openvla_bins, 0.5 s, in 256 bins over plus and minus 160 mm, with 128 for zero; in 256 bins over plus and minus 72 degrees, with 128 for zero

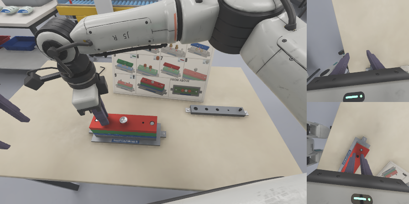R -162 54 436, 0 63 78, -29 -74 60, 19. L -389 81 367, 0 63 78, 6 -77 63, 70. Base. Camera 467, 0 -63 -77

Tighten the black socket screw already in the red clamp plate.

128 128 128 128 62 47 38 128 128 128 128 128 128 138 128 128 128
